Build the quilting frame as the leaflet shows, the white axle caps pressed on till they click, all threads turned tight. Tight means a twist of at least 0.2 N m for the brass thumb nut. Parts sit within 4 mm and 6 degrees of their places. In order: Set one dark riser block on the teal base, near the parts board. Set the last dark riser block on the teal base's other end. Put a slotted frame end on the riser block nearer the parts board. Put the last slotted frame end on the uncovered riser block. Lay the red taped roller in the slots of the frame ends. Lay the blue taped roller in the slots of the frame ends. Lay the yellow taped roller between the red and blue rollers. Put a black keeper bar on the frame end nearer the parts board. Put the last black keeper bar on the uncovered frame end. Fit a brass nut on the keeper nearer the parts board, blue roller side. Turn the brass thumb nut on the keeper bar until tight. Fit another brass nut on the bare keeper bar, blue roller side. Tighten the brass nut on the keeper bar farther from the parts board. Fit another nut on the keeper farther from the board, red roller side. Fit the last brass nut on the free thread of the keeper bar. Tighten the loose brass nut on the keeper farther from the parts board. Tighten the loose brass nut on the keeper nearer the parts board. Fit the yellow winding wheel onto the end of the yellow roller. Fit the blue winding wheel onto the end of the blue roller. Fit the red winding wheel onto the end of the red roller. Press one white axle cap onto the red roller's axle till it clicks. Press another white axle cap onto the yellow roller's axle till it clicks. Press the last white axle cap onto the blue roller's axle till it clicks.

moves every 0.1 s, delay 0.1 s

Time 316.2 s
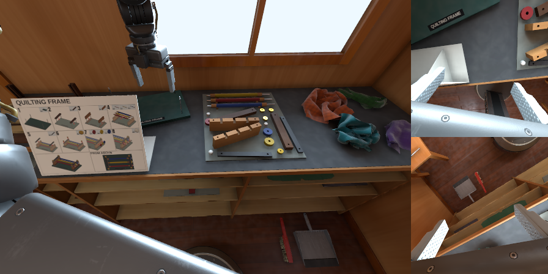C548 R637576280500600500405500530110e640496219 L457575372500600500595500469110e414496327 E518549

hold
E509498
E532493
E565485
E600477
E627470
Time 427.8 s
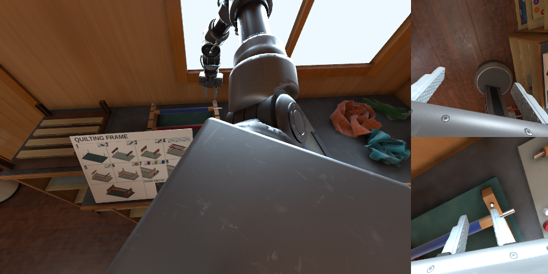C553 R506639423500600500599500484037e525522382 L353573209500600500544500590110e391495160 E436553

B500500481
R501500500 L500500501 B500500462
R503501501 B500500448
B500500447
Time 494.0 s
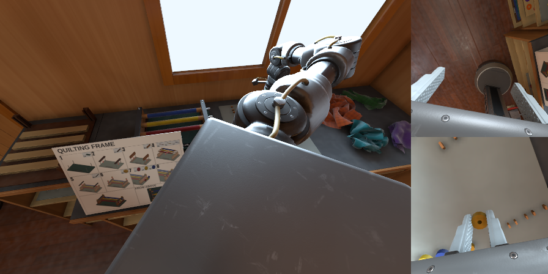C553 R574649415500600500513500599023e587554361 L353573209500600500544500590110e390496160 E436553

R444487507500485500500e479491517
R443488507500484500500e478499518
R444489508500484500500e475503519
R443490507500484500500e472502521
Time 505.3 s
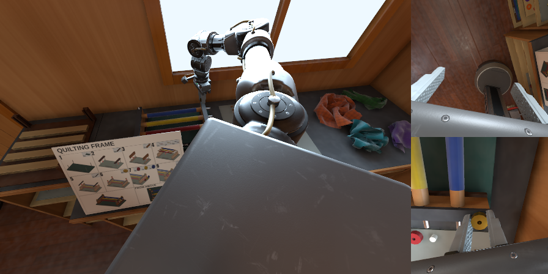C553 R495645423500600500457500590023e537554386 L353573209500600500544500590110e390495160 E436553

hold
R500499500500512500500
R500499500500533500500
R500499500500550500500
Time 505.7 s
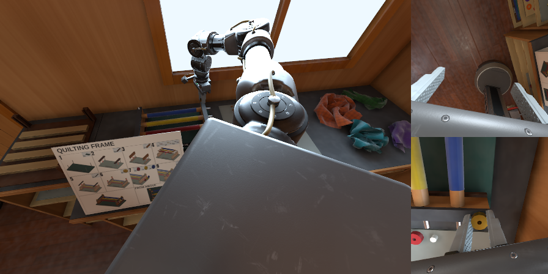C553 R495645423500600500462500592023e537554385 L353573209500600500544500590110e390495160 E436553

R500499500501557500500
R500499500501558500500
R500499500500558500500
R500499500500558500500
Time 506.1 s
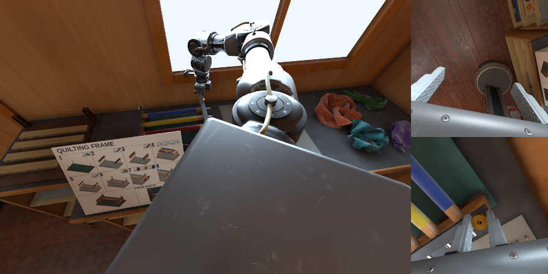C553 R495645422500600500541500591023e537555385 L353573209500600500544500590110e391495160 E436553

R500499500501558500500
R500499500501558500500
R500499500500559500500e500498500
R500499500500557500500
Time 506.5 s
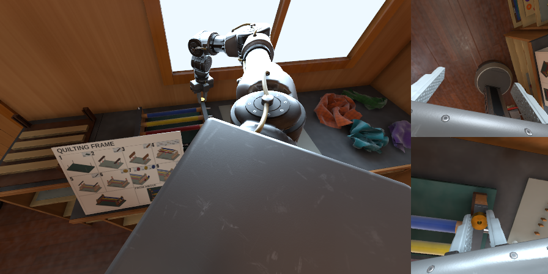C553 R495645423500600500594500534023e538556385 L353573209500600500544500590110e390495160 E436553

R500499500500558499500
R500499500500558499500
R500499500500558500500
R500499500500557500500
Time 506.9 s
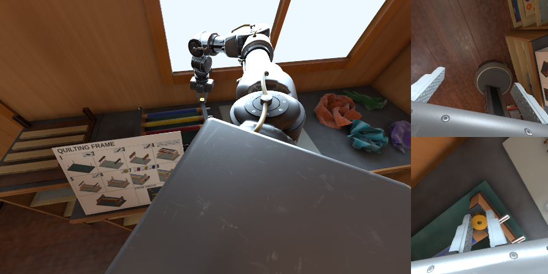C553 R495646423500600500594500465023e538557385 L353574209500600500544500590110e390496160 E436553

R500499500500558499500
R500499500500558499500
R500499500500558500500
R500499500500557500500
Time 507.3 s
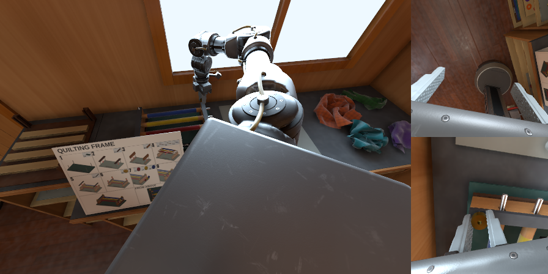C553 R495646423500600500541500409023e538558385 L353573209500600500544500590110e390496160 E436553

R500499500500558500500
R499499500500559500500e500499500
R499499500500558500500
R499499500500558500500
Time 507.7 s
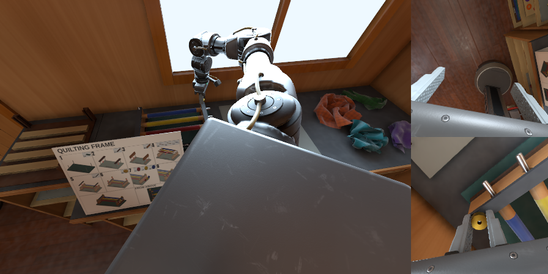C553 R495646423500600500464500407023e538559385 L353573209500600500544500590110e390495160 E436553

R500499500500557500500
R500499500500558500500
R500499500500558500500
R500499500500558500500
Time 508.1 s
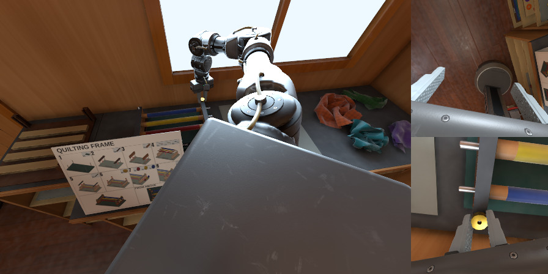C553 R495645423500600500408500460023e538559385 L353573209500600500544500590110e391495160 E436553

R500499500500558500500
R500499500500547500500
R500498500500525500500
hold
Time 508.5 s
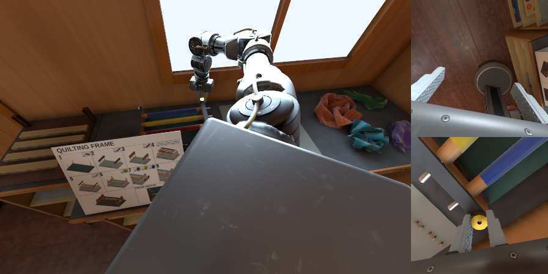C553 R495645423500600500407500538023e538560385 L353573209500600500544500590110e391495160 E436553

hold
hold
R500498500500500500512
hold
hold
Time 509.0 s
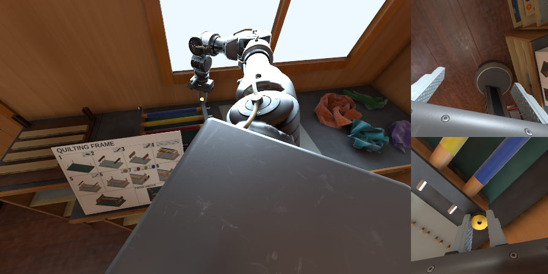C553 R495645422500600500408500540023e538560385 L353573209500600500544500590110e391495160 E436553

R500499500
hold
hold
R500500500500488500500
R500500500500467500500
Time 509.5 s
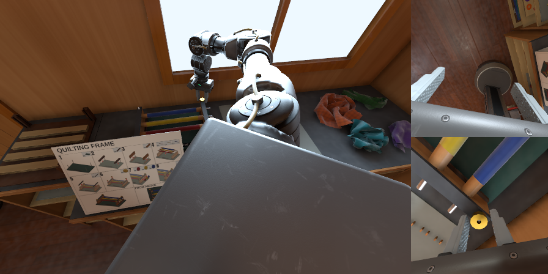C553 R495645423500600500408500540035e538560385 L353573209500600500544500590110e391495160 E436553

R500500500500450500500e501495499
R501500499500444500500
R500499500500443500500
R500500499500442500500
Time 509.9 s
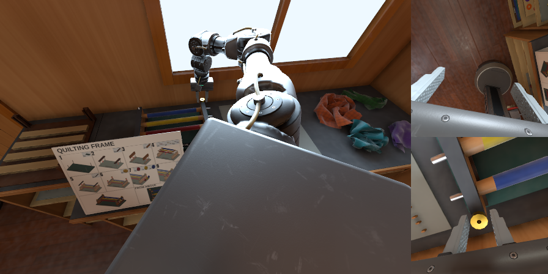C553 R495645423500600500401500484035e538559385 L353573209500600500544500590110e390495160 E436553

R500500500500443500500
R500500500500444500500
R500499500500443500500
R500500500500442500500
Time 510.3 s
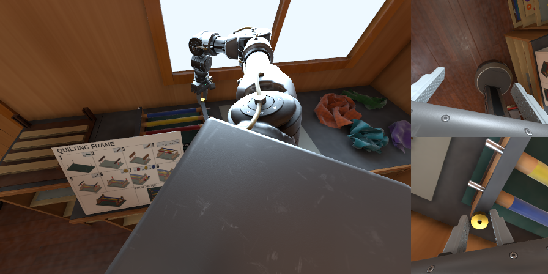C553 R495645423500600500441500419035e538559385 L353573209500600500544500590110e390495160 E436553

R500500500500443500500
R500500500500443500500e497495502
R500499500500442500500
R500499500500442500500
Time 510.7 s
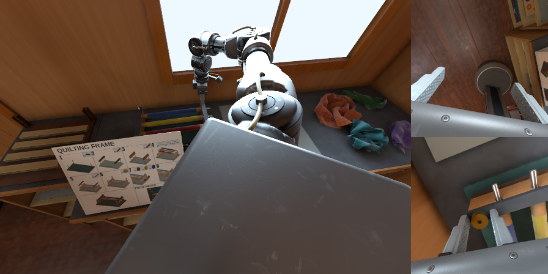C553 R495646423500600500525500403035e537557385 L353573209500600500544500590110e390495160 E436553

R501500499500443500500
R500500499501443500500
R500500500501443500500
R500500500500443500500
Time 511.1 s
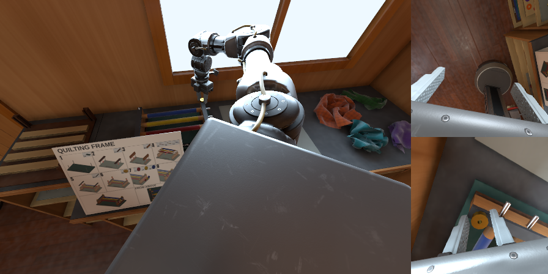C553 R495646423500600500581500442035e538557385 L353574209500600500544500590110e390496160 E436553

R500500500500443500500
R500500500500443500500
R500499500500442500500
R500499500500442500500
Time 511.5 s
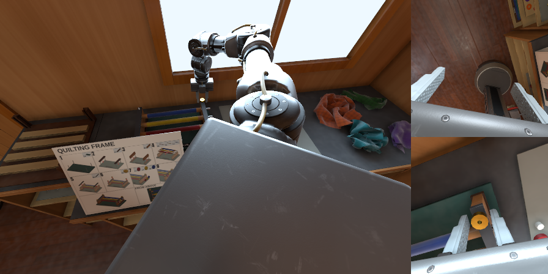C553 R495646423500600500597500525035e538557385 L353574209500600500544500590110e390496160 E436553

R500500500500443500500e498495502
R500500500500443500500
R500499500500443500500
R500500499500443500500
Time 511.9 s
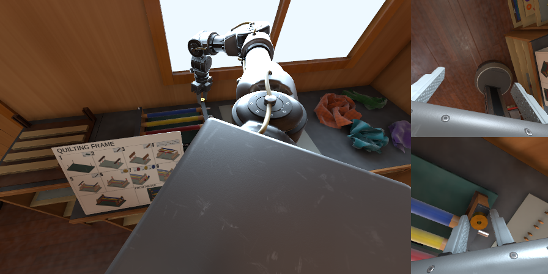C553 R495645423500600500550500586035e537555385 L353573209500600500544500590110e391495160 E436553

R500500500500442500500
R500500500500443500500
R500499500500455500500
R501500499500476500500
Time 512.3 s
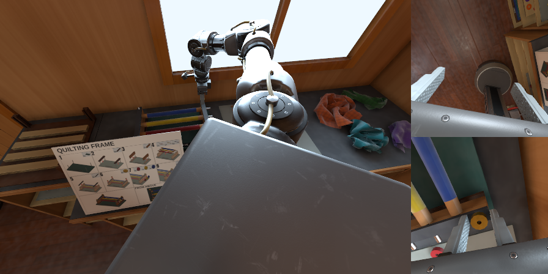C553 R495645423500600500483500599035e537554385 L353573209500600500544500590110e390495160 E436553

hold
R500500500
hold
R500500500500500500465
hold
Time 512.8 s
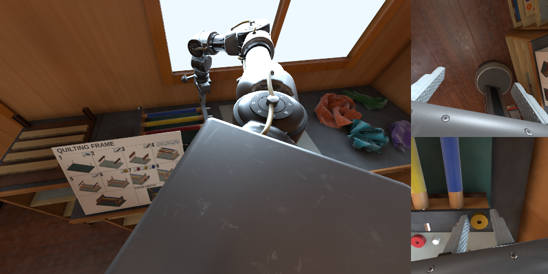C553 R495645423500600500463500593035e537554385 L353573209500600500544500590110e390495160 E436553

hold
hold
hold
hold
R500499500500512500500
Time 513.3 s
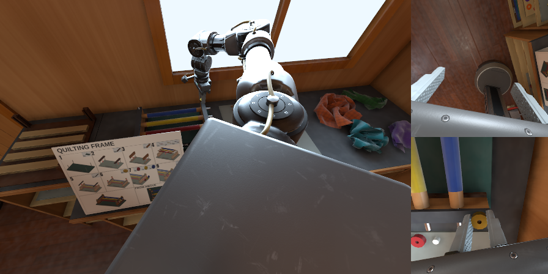C553 R495645423500600500463500593023e537554385 L353573209500600500544500590110e391495160 E436553

R500499500500533500500
R500499500500549500500
R500499500500557500500
R500499500500557500500
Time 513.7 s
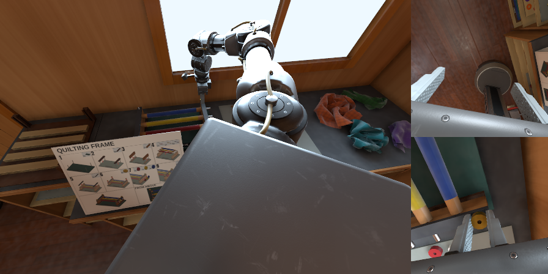C553 R495645423500600500500500600023e538555385 L353573209500600500544500590110e391495160 E436553

R500499500500557500500e499499501
R500499500500558500500
R500499500500557500500
R500499500500557500500
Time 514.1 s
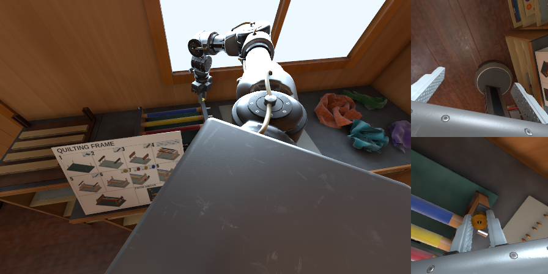C553 R495645423500600500577500564023e538555385 L353573209500600500544500590110e391495160 E436553

R500499500500558500500
R500499500500557500500
R500499500500557500500
R500499500500557500500
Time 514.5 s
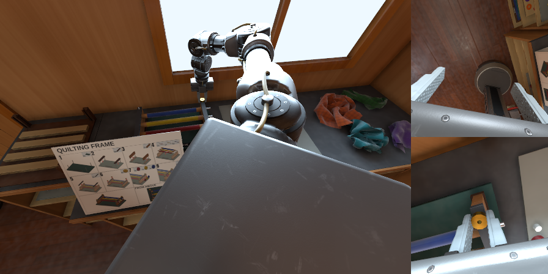C553 R495645423500600500600500491023e538557385 L353573209500600500544500590110e391495160 E436553

R500499500500558500500
R500499500500558500500
R500499500500557500500e500500500
R500499500500557500500
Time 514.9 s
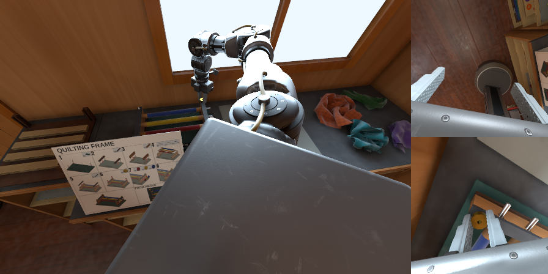C553 R495645423500600500571500430023e538558385 L353573209500600500544500590110e391495160 E436553

R500499500500557500500
R500499500500556500500
R500499500500558500500
R500499500500557500500
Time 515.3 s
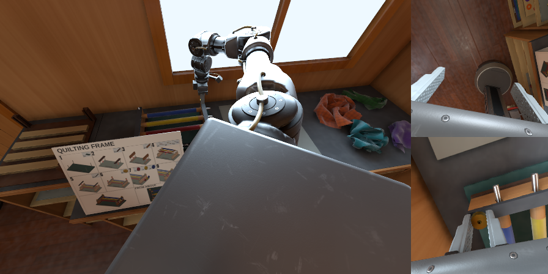C553 R495645423500600500501500400023e538558385 L353573209500600500544500590110e390495160 E436553

R500499500500558500500
R500499500500557500500e500499500
R500499500500557500500
R500499500500558500500
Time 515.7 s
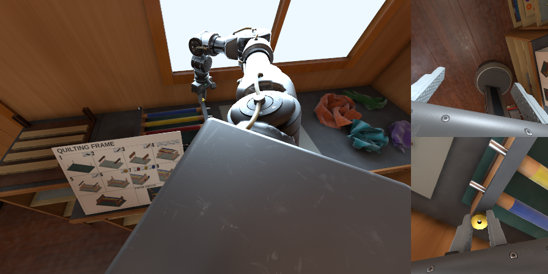C553 R495646423500600500430500428023e538559385 L353573209500600500544500590110e390495160 E436553

R500499500500558500500
R500499500500557500500
R500499500500558500500
R500499500500546500500
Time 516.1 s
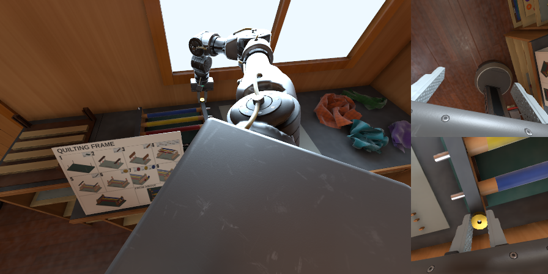C553 R495646423500600500400500509023e538560385 L353573209500600500544500590110e390495160 E436553

R500499500500525500500
hold
hold
hold
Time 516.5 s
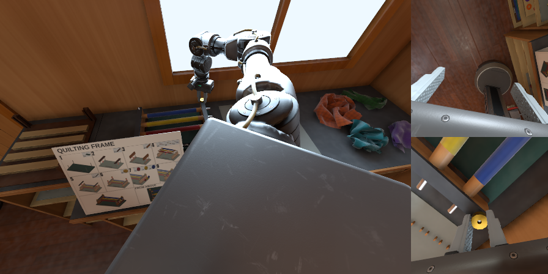C553 R495646423500600500408500540023e538561385 L353573209500600500544500590110e390495160 E436553

R500498500500500500512
hold
R500499500
hold
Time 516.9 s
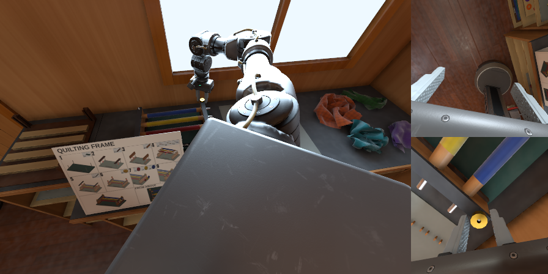C553 R495645423500600500408500540035e538560385 L353573209500600500544500590110e390495160 E436553

R500500499500488500500
R500500499500467500500
R500500500500450500500
R500500500500443500500e499495501
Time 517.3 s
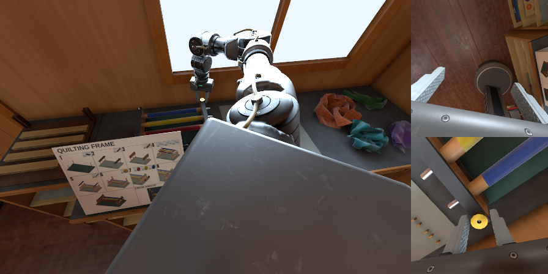C553 R495645423500600500401500513035e538560385 L353573209500600500544500590110e390495160 E436553

R500500500500443500500
R500499500500443500500
R500500500500443500500
R500500500500442500500
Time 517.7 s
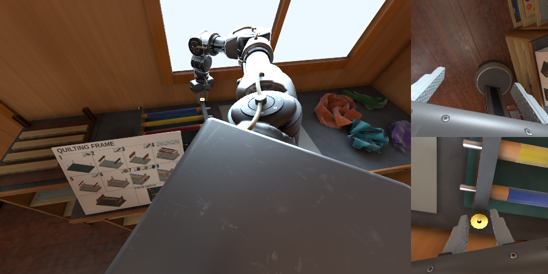C553 R495645423500600500421500439035e538559385 L353573209500600500544500590110e391495160 E436553

R500500500500443500500
R500499500500443500500
R500499500500442500500
R500500500500443500500
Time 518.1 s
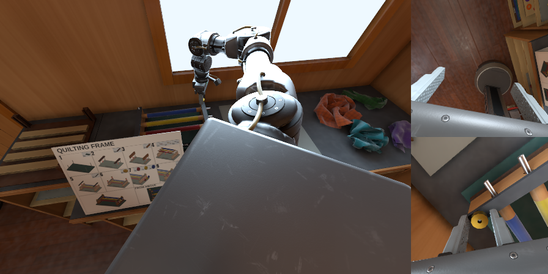C553 R495645423500600500498500400035e538558385 L353573209500600500544500590110e391495160 E436553

R500500500500444500500
R500500500500443500500e499495500
R500500500500442500500
R500500499500442500500
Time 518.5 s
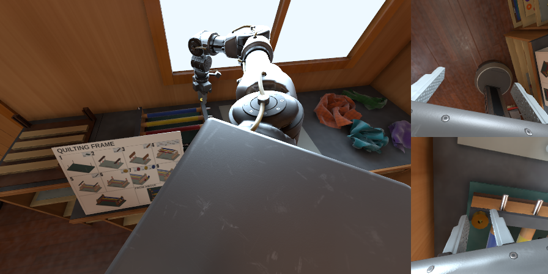C553 R495646423500600500569500427035e537557385 L353573209500600500544500590110e390496160 E436553

R500500499500443500500
R500499500500443500500
R500499500500443500500
R500500500500443500500
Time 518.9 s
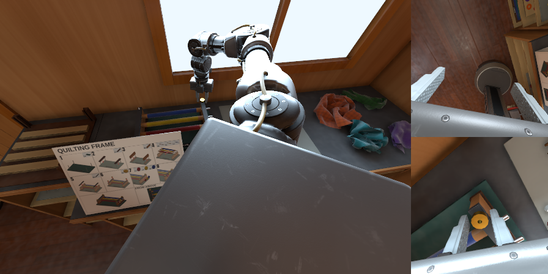C553 R495646423500600500599500487035e537557385 L353574209500600500544500590110e390496160 E436553

R500500500500443500500
R500500500500443500500
R500499500500444501500
R500500500500443501500e501495501
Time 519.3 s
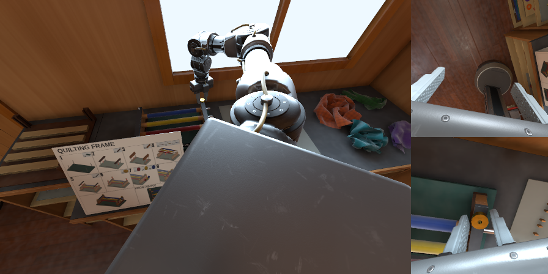C553 R495646423500600500579500561035e537557385 L353574209500600500544500590110e390496160 E436553

R501500500500455500500
R500500499500475500500
hold
R500500500500499500500
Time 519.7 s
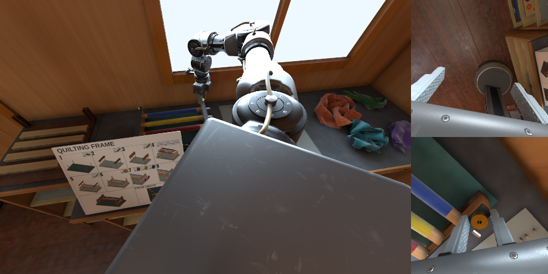C553 R495645423500600500539500592035e537555385 L353573209500600500544500590110e390495160 E436553

hold
R500499500500500500465
hold
hold
hold
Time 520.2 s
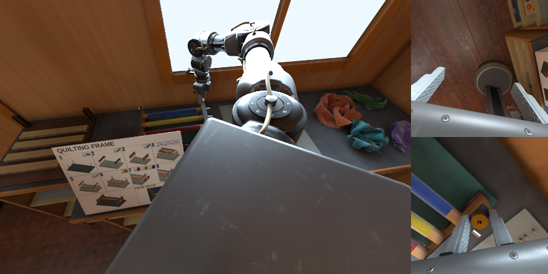C553 R495645423500600500539500592024e537555385 L353573209500600500544500590110e390495160 E436553

hold
hold
R500500500500512500500
R500500500500533500500
R500500500500550500500
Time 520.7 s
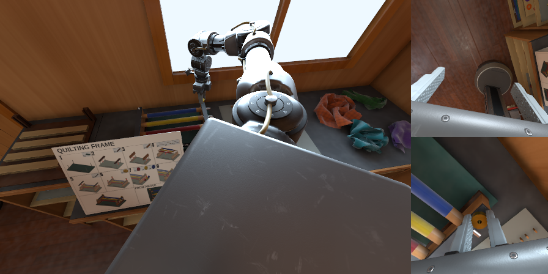C553 R495645423500600500543500590023e537555385 L353573209500600500544500590110e390495160 E436553

R500500500500556500500
R500500500500557500500
R500500500500557500500
R500500500500557500500
